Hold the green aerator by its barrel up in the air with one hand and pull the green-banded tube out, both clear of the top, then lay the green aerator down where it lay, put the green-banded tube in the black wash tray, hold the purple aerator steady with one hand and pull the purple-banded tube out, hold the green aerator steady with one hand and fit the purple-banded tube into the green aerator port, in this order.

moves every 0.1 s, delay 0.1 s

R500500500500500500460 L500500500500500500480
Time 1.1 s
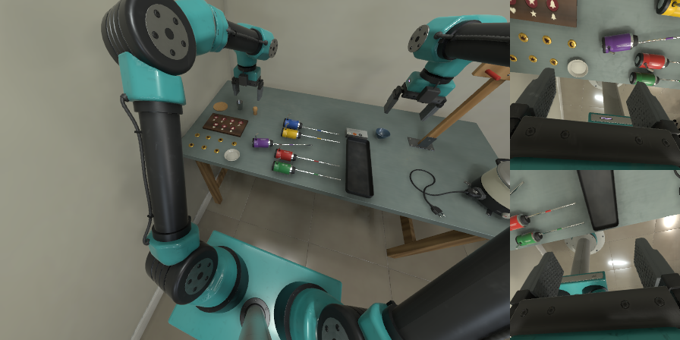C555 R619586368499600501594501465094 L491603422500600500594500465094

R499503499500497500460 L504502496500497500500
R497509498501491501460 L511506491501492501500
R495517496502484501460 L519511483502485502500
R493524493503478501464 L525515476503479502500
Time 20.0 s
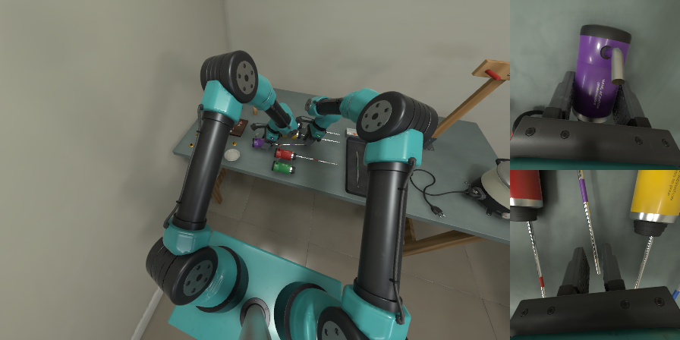C555 R565663408470595501503500600020 L511666411466594501503500600049

R496516499500500501500
R498509500
hold
R500500500
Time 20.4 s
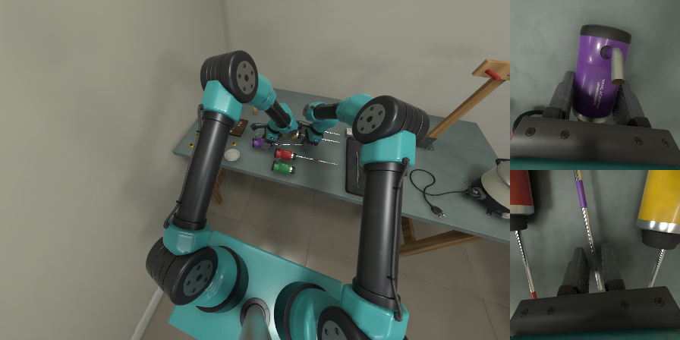C555 R564667408469595501503500600020 L511666411466594501503500600049

R500500500500500500480
R500500500
hold
hold
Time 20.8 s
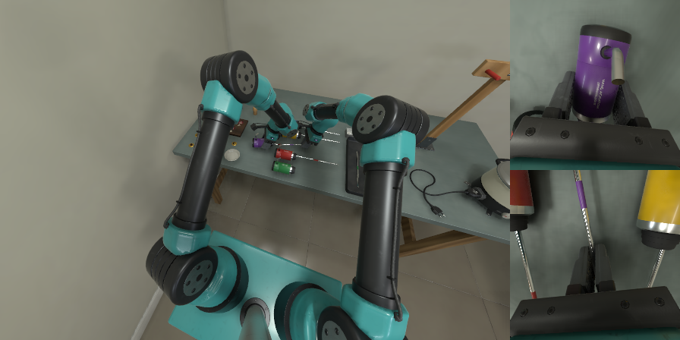C555 R564667408469595501503500600005 L511666411466594501503500600049

R501500500
R507500500
R513500499
R518499499
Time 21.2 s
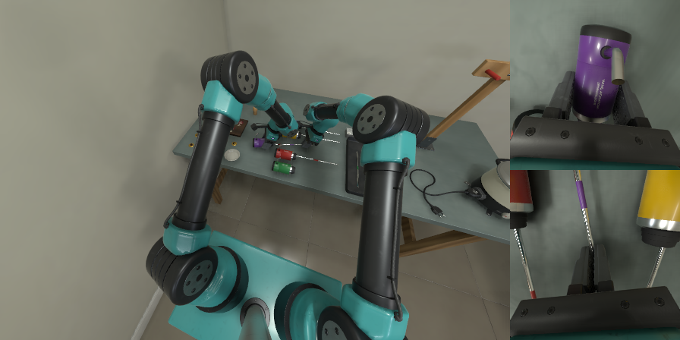C555 R566667407469595501504500600004 L511666411466594501503500600049

R519497499
R516492500
R514488500
R508491500
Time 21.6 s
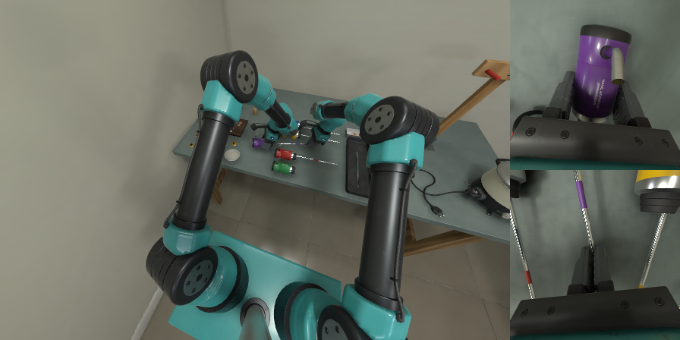C555 R573664407469595501503500600004 L511666411466594501503500600049

R503497500
R500500500
hold
L500500500500500500514
hold
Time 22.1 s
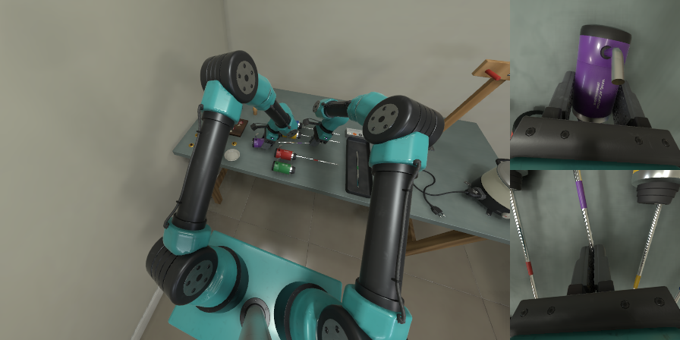C555 R574663407469595501503500600004 L511666411466594501503500600053

hold
hold
R500498500 L501498500
R502490498 L503489500
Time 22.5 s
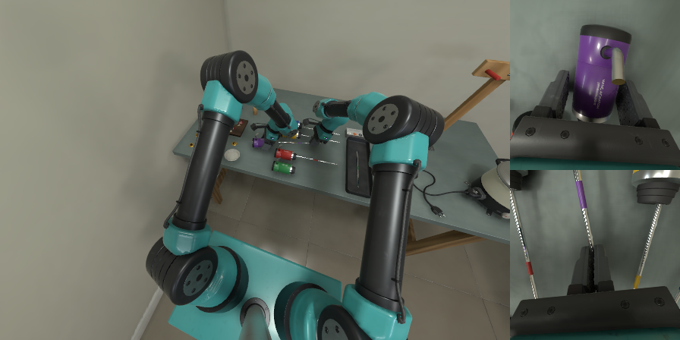C555 R574663407469595501503500600004 L511665411466594501503500600063

R503479496500501500500 L506477500
R505467495 L508463500
R508458492500502500500 L511454499
R513457484500503500500 L517451492499501500500
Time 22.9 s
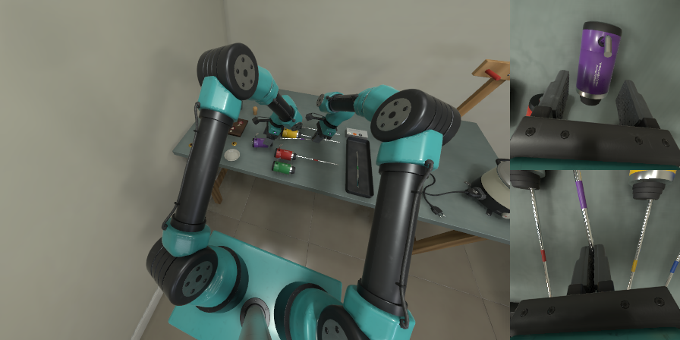C555 R576650405470595502505500600004 L514651411466594501503500600063

R518463475500503499500 L523458482499503499500
R523480462500503499500 L528475469499505498500
R527497452499504499500 L531491459498506498500
R528506447499505499500 L533500455497507498500
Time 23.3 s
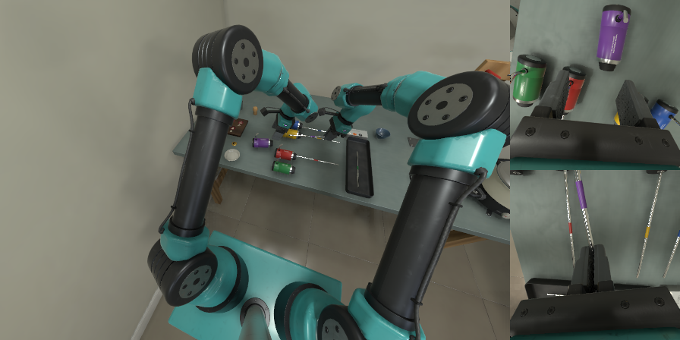C555 R586641389471596503511500599004 L526639399468595502510502600063

R528508446499506498500 L533502454497507497500
R528508446499506498500 L533503453498507497500
R528508447500506498500 L532503454498507497500
R527511450500506498500 L531506457498507497500
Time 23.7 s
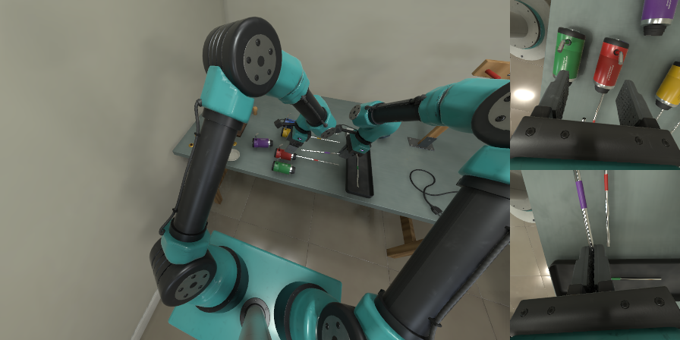C555 R598644366474596505520500598004 L540640379472596502521504598063

R524515455499506498500 L528510461498506497511
R514519470499505498500 L518515475498504498500
R506520484500504499500 L509517488
R502513494 L502513496
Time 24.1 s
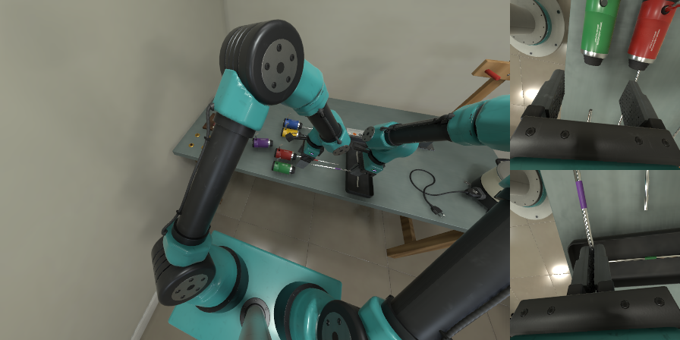C555 R605652352476597507527500596004 L549646367475597502527505596074

R501504498
hold
hold
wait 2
R495501502 L491506503501501502489
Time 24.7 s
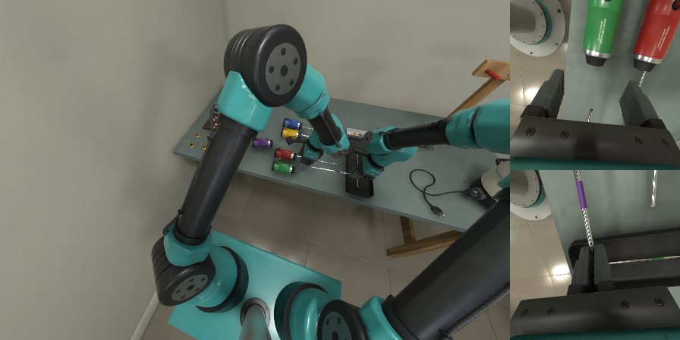C555 R605653352477597507528500596004 L549647367475597501527505596074

R489502504 L481512505501501504500
R485505505 L475520506501500506500
R486508505 L474524506502500506500
R491511503 L479527504501500504500
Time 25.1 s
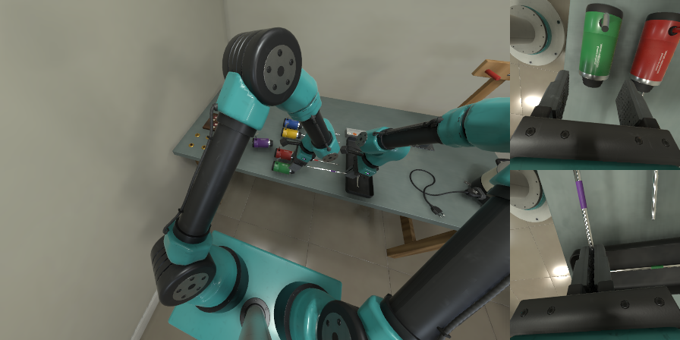C555 R599655353477597507527500596004 L539655369468595504527506596063

R496512501 L487526502501500502500
R500512500 L492524501
R502510499 L495520500
R502505499 L498511500
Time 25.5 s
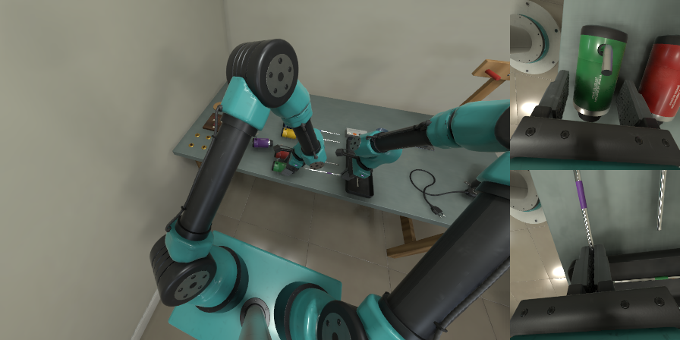C555 R599660353477597507527500596004 L535665370466594504527505596063

L500503500
R500500500
L500500500500500500472
L500500500
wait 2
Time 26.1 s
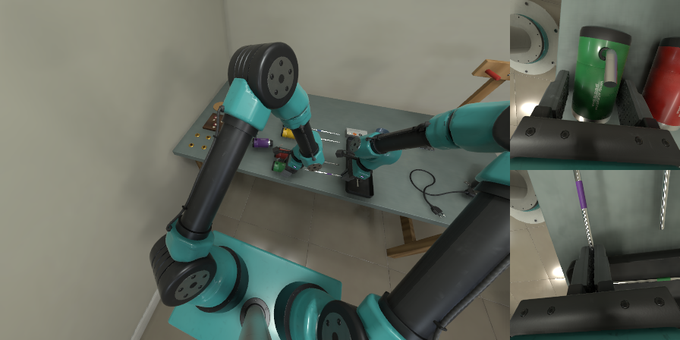C555 R599660353477597507527500596004 L535666370466594504527505596063

hold
hold
hold
hold
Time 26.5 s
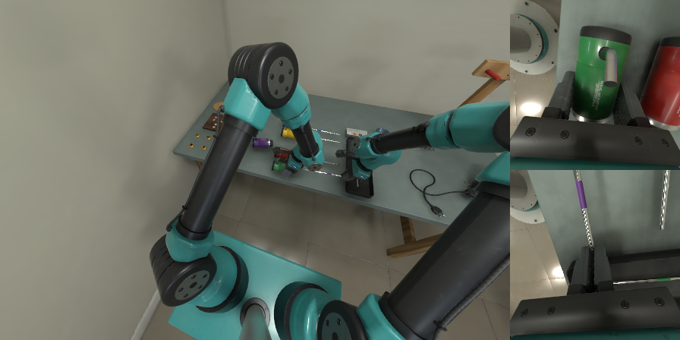C555 R599660353477597507527500596004 L535666370466594504527505596049

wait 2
R494499502
R488499504
R486504505
R488509504
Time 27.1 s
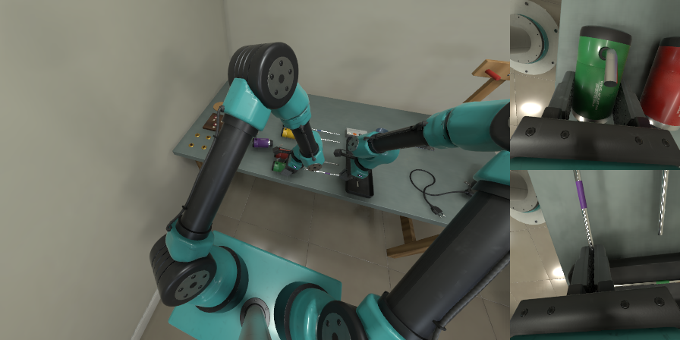C555 R596660355477597507528500596004 L535666370466594504527505596049

R489509503
R491507502
R495503502
R498501501
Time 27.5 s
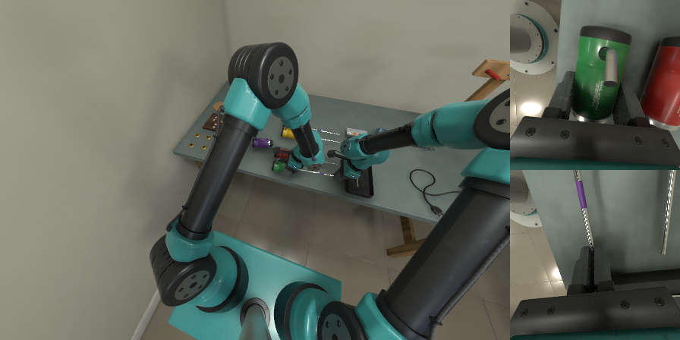C555 R591664356477597507528500596004 L535666370466594504527505596049

hold
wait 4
R499501500
R497501499
R494501500
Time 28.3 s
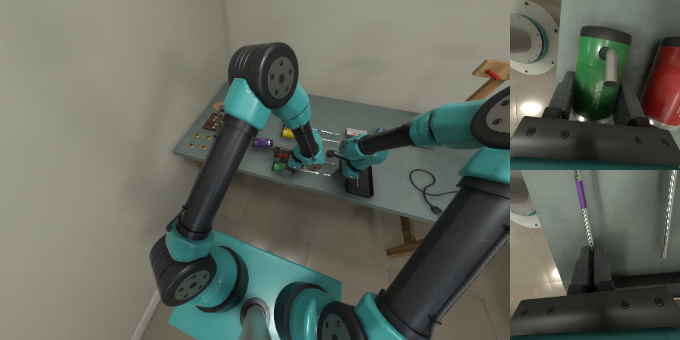C555 R591664356477597507528500596004 L535666370466594504527505596049

R493501502
R495506502501500503500
R497510501502500507500
R498509500
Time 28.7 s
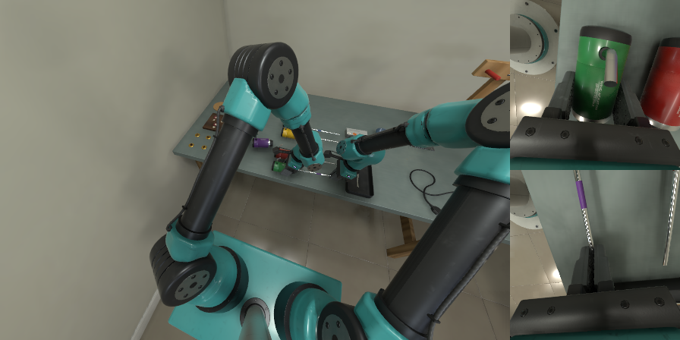C555 R589666356473596508527500596004 L535666370466594504527505596049

R497503501
R490501503
R484501504
R486501503
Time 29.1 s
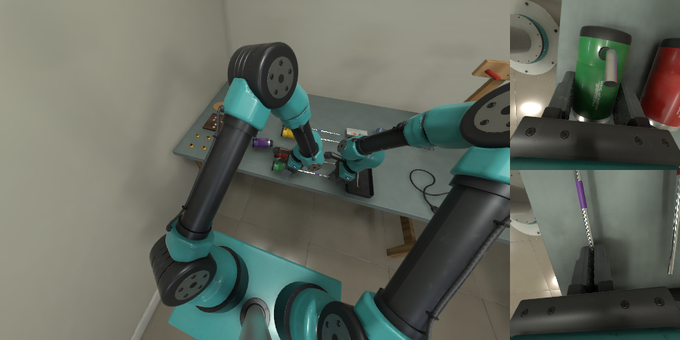C555 R586667357470595509527500596004 L534666370466594504527505596049

L503500499500501500500
hold
hold
L506500499
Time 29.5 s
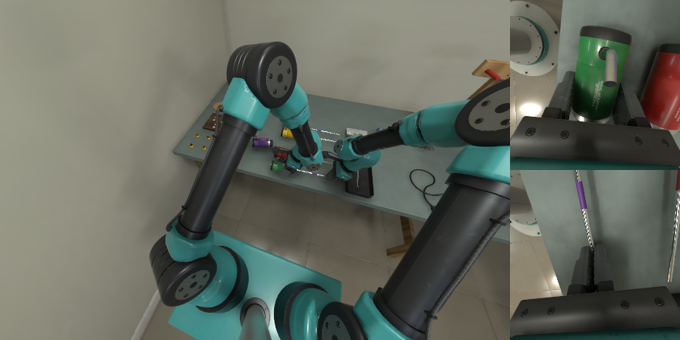C555 R585667357471595508527500596004 L534666370465594504526506596049

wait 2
R498501501
R501501500
R503501499500500501500
R504500498 L503500499
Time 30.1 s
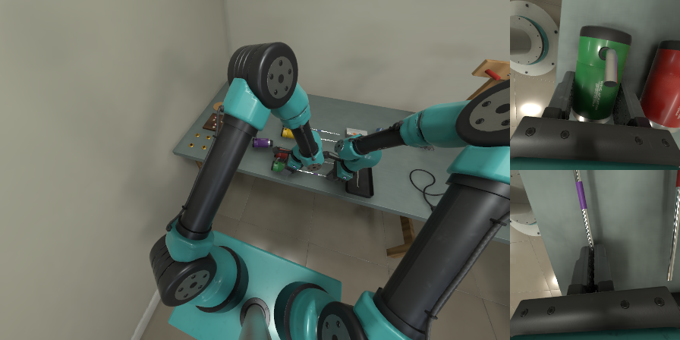C555 R586667357471595508527500596004 L535666370465594505527505596049

hold
hold
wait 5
R501500500500500500520 L499500500500500500514
hold
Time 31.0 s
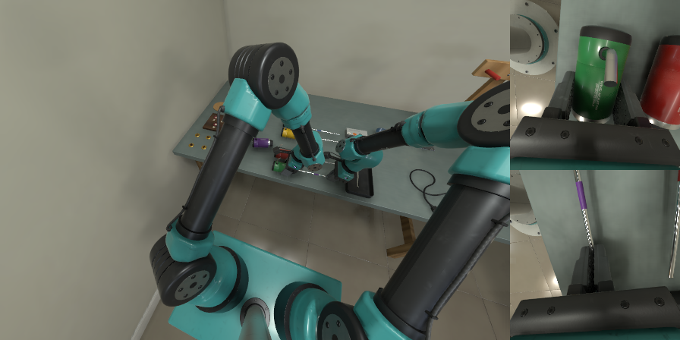C555 R587667357471595508528500596008 L535666370466594505527505596050

hold
hold
hold
hold
R501493500 L501494500
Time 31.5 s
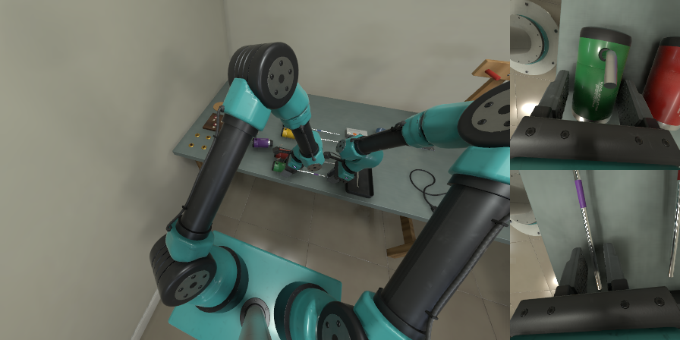C555 R587667357471595508528500596024 L535666370466594505527505596063

R502481499 L503483500
R505468498 L506469501
R510458497 L507457501
R515453496 L508452500
